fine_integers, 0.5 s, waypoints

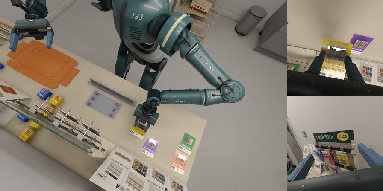R 483 -149 411, 65 76 1, 76 -65 1, 110. L 385 334 115, 45 11 -89, -21 98 2, 49. Base. Camera 542 391 878, -36 -19 -91, -63 77 9
48316,-14885,41102,-16971,-7888,-17224,10993,38464,33377,11526,-2737,26503,934,4853,0,0,0

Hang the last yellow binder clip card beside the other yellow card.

48318,-14906,41094,-16972,-7884,-17219,10993,47601,16713,19340,-2278,20911,1422,4488,-1,1,-1
